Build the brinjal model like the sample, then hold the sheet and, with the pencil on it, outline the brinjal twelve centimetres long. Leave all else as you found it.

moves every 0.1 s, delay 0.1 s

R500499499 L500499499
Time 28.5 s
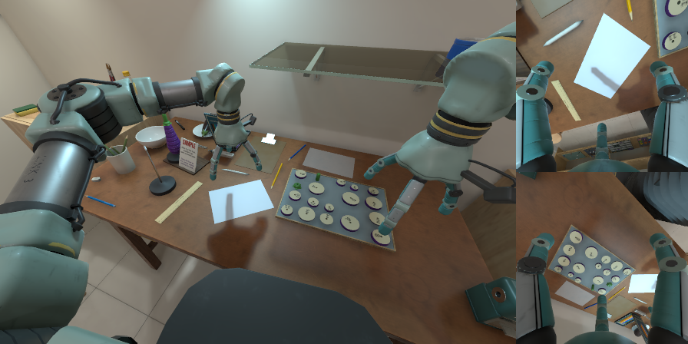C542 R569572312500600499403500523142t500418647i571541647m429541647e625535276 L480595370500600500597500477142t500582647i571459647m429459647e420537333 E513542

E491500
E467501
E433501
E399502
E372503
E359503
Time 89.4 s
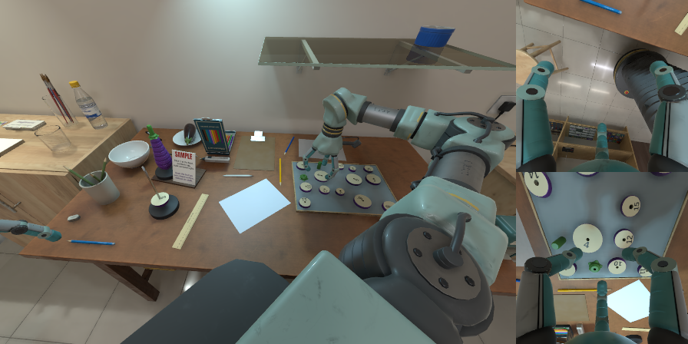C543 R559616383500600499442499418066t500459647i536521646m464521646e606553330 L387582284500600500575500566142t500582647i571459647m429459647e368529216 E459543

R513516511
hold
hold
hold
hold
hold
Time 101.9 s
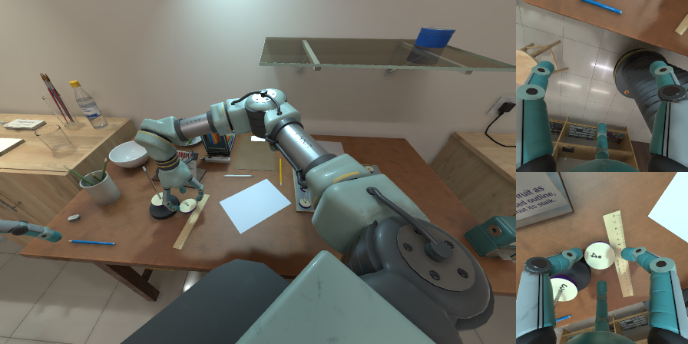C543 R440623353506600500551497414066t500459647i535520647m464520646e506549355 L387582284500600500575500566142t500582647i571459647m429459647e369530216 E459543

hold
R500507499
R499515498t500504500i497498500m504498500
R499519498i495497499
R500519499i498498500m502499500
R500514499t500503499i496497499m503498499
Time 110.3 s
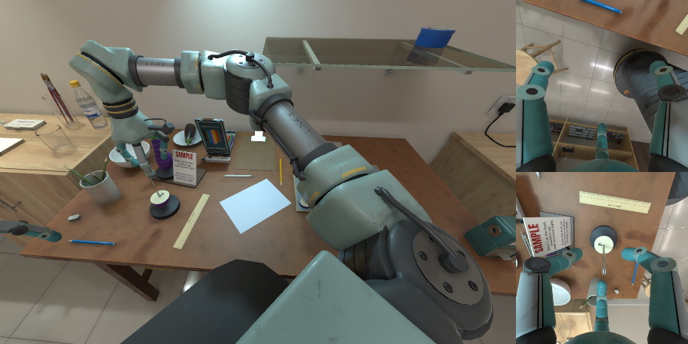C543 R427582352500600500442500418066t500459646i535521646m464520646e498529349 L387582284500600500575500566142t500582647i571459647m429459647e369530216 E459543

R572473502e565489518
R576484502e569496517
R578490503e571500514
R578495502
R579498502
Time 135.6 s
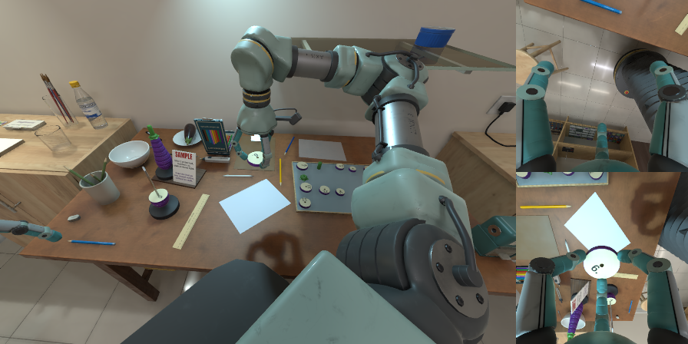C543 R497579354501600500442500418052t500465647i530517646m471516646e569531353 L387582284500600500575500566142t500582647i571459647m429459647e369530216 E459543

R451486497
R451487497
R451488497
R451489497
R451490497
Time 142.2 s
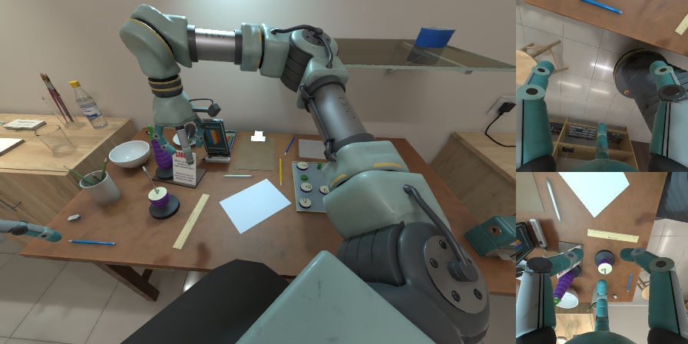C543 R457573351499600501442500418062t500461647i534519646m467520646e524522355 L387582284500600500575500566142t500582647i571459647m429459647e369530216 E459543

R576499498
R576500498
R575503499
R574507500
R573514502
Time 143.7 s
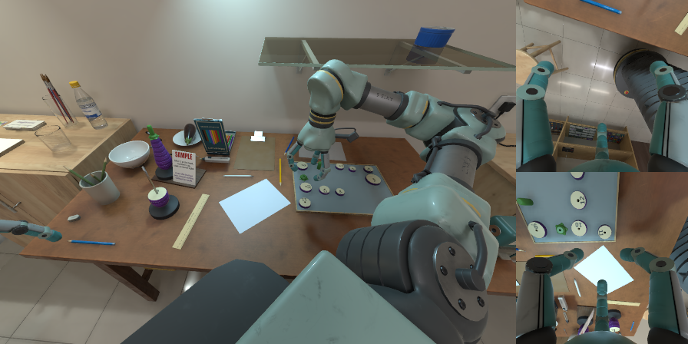C543 R540594358499600500442500418062t500461647i534519646m467520646e602550334 L387582284500600500575500566142t500582647i571459647m429459647e368530216 E459543

R566530513e531527458
R566530514e525524461
R567529516
R567527518
R567524519
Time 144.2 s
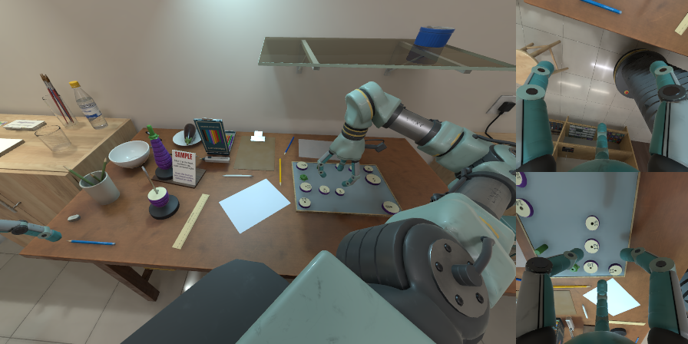C543 R566607364499600500442499418062t500461647i534519646m467520646e615561317 L387582284500600500575500566142t500582647i571459647m429459647e368530216 E459543

R568520522e510505480
R568515524e506501488
R568510528e502500496
R568507529e499497503
R566506530
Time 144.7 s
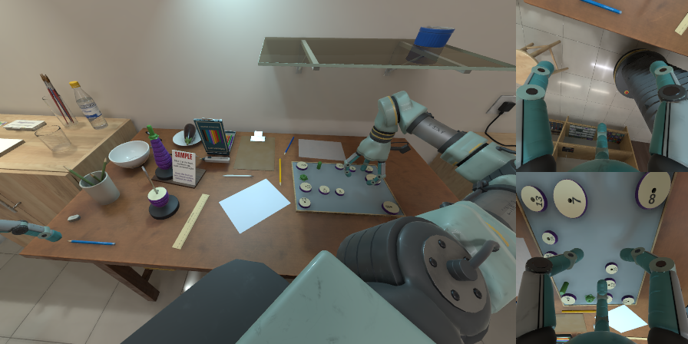C543 R592614373499600500442499418062t500461647i534519646m467520646e619563308 L387582284500600500575500566142t500582647i571459647m429459647e368530216 E459543

R562507529500500499500
R547513522
R530517514
R514515506
hold
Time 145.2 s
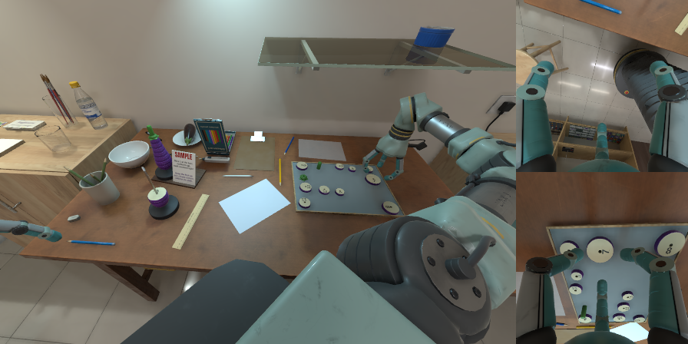C543 R612620383499600499442499418062t500461647i534519646m467520646e617561312 L386582284500600500575500566142t500582647i571459647m429459647e368530216 E459543

R501502500501500499500
hold
hold
hold
hold
hold
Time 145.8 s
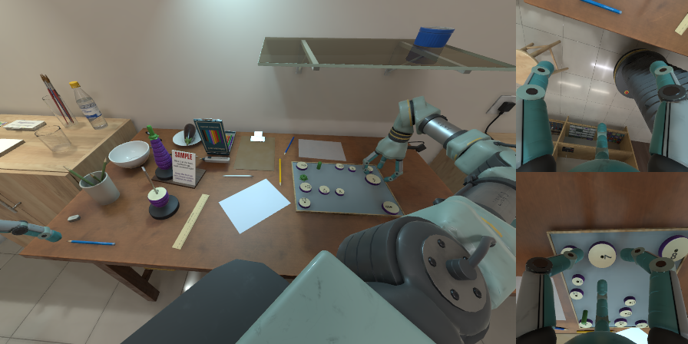C543 R613621383500600500442500418062t500461647i534519646m467520646e617562313 L387582284500600500575500566142t500582647i571459647m429459647e368530216 E459543

hold
R498497498
hold
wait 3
R498507499500503500500
R497514499500505500500t500504500i497498500m503498500e498508501
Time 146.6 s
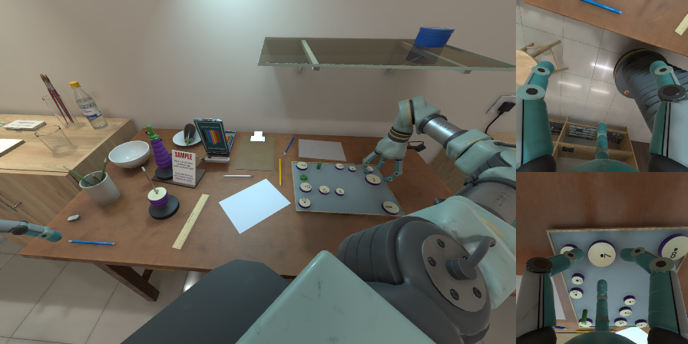C543 R613621383500600500442500418062t500461647i534519646m467520646e617562313 L387582284500600500575500566142t500582647i571459647m429459647e368530216 E459543

R497519499500505500500t500505500i496498500e497512502
R498518498t500501500i499500500m500499500e498510500
R500513498t500504499i495497499m505497499
R500509498t500501500i499499500m502499500
R500508499t500503500i497498500m503499500
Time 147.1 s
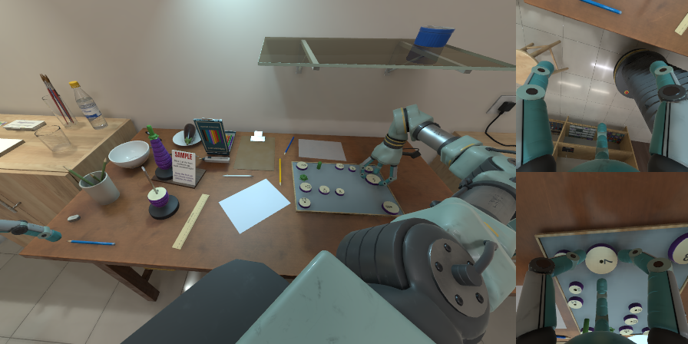C543 R612628383500600500438500421052t500466646i529517646m470517646e617565313 L387582284500600500575500566142t500582647i571459647m429459647e368530216 E459543

R500507499t500499501i501501501m499501501
R500506499m499500501
hold
Rm503498501
Rt500501500
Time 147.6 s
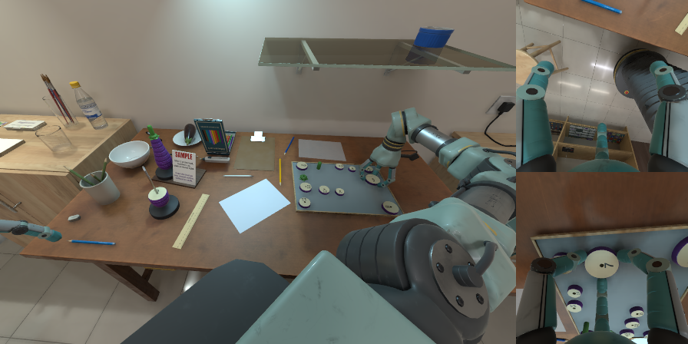C543 R612629384500600500438500421052t500466647i530516646m471517646e617565314 L387582284500600500575500566142t500582647i571459647m429459647e368530217 E459543

Rm504498500
Rt500504499i495499499m502498499
Rt500505499i494498499m503497499
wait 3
R501498498
R501494498
R501489498
R500482498
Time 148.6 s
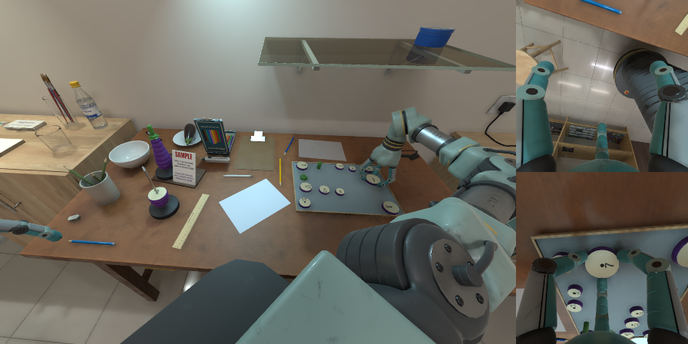C543 R612629383500600500438500421050t500467647i529517646m472516646e617565313 L387582284500600500575500566142t500582647i571459647m429459647e368530216 E459543

R496472497i495497499m505498499
R490465495
R478468490e502495498
R466476486
R458485482
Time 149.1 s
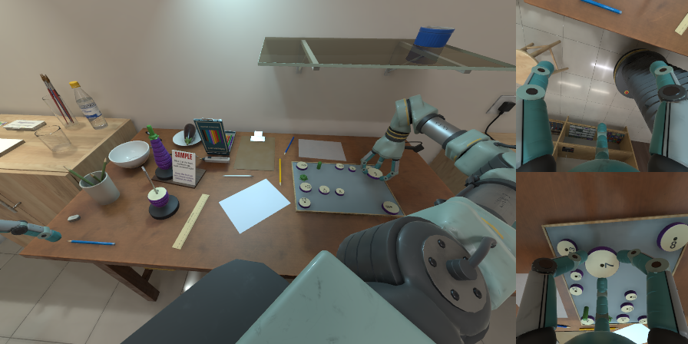C543 R608619382500600500438500421049t500467647i529517646m472516646e618562312 L386582284500600500575500566142t500582647i571459647m429459647e368530216 E459543

R454489480
R452490480
R452490479500499501500e499503501
R452490480e497503505
R451490481e496504507
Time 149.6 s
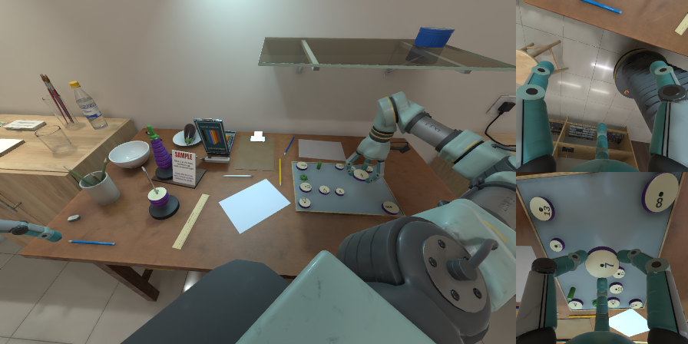C543 R590615375501600500439500421049t500467647i529517647m472516646e618563310 L387582284500600500575500566142t500582647i571459647m429459647e368530216 E459543

R451489482i496496499
R451488482
R451488483
R451488483500499500500
R451487484
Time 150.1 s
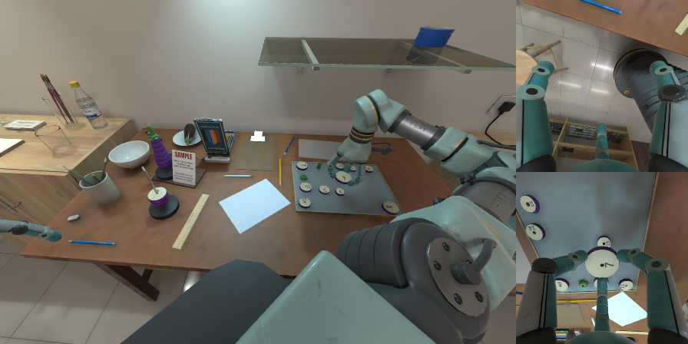C543 R571611368500600500439500421049t500467647i529516647m473516646e616563314 L387582284500600500575500566142t500582647i571459647m429459647e368530216 E459543

R451487484
R451486485
R451486486500499501500
R451485487
R451484487
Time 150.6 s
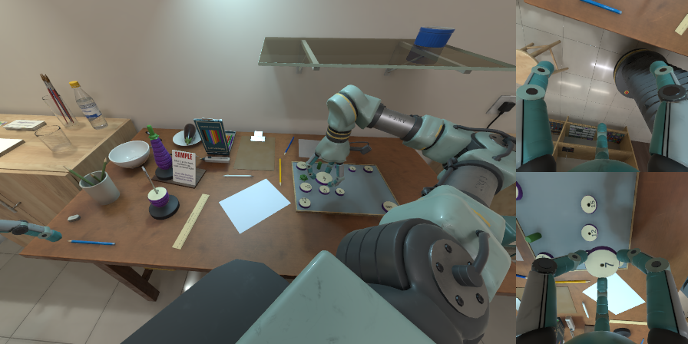C543 R552607363501600500440501420049t500467647i529516647m473516646e611558323 L387582284500600500575500566142t500582647i571459647m429459647e368530216 E459543

R451484488
R451483490
R451483491
R451483492e463472531
R451482493i494497498e461470530
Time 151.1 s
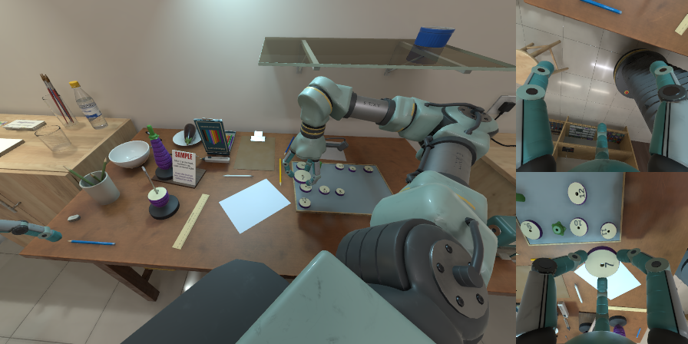C543 R533601359500600500440501420049t500467647i529516647m473516646e600550336 L387582284500600500575500566142t500582647i571459647m429459647e369530216 E459543

R451481494
R451481494
R451482494
R451482494
R450481495
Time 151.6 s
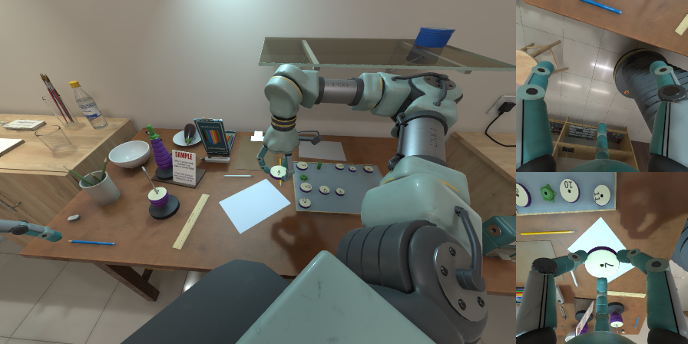C543 R513594357501600500440501420049t500467647i529516646m473516646e585539347 L387582284500600500575500566142t500582647i571459647m429459647e369530216 E459543

R450481495
R451481494
R451481494
R451481495e450480510
R451482495
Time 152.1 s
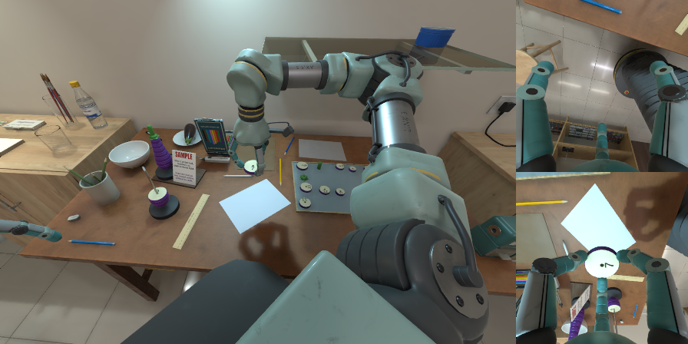C543 R494588356500600500440500420049t500467647i529516646m473516646e566531354 L387582284500600500575500566142t500582647i571459647m429459647e369530216 E459543

R451482495
R451482494
R451481495
R451481495
R451481495
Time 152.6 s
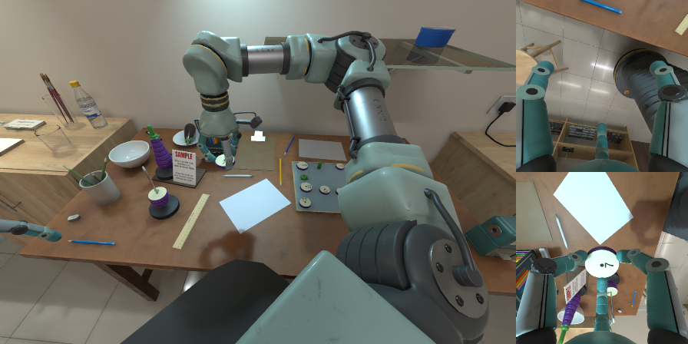C543 R475581354500600500440500420049t500467647i529516646m473516646e547524356 L387582284500600500575500566142t500582647i571459647m429459647e369530216 E459543

R451482495500499501500
R451483495
R450484496
R450486497
R450488499
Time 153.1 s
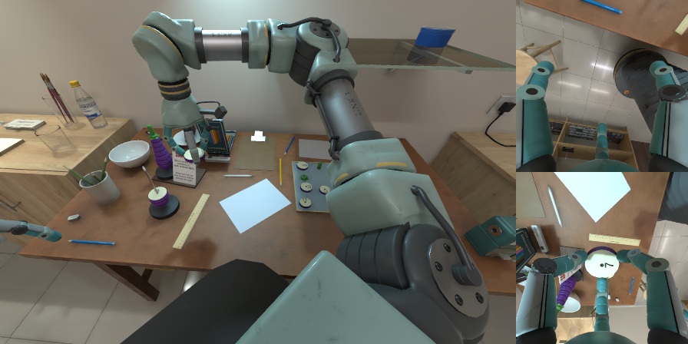C543 R455574353500600500441500419049t500467647i529516646m473516646e528519354 L387582284500600500575500566142t500582647i571459647m429459647e369530216 E459543

R450490499
R450492499
R449495498501499500500
R449499497
R450504496
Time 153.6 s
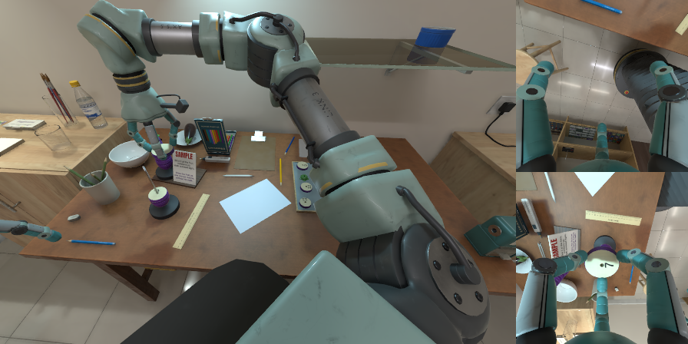C543 R435571353500600500441500419049t500467647i529516646m473516646e508517348 L387582284500600500575500566142t500582647i571459647m429459647e369530216 E459543

R456511496
R465518496
R477524497
R488525498
R496519499
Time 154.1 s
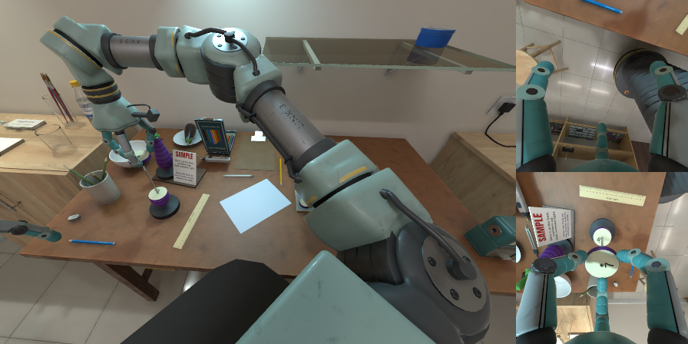C543 R420577352501600500442501419049t500467647i529516646m473516646e490521341 L387582284500600500575500566142t500582647i571459647m429459647e369530216 E459543

hold
hold
R502500499
hold
hold
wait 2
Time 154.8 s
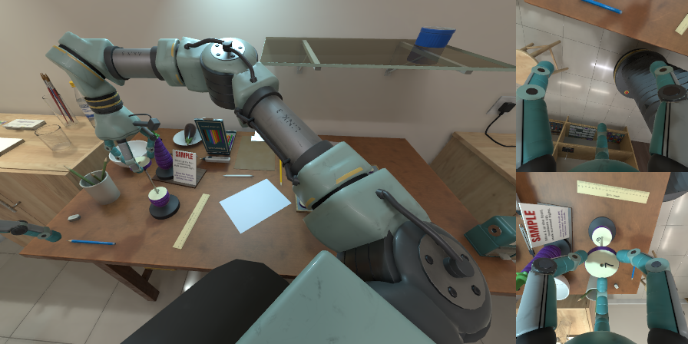C543 R419582352500600500442500419049t500467647i529516646m473516646e489524342 L387582284500600500575500566142t500582647i571459647m429459647e369530216 E459543

hold
R503499500
hold
R504499500
R503499500
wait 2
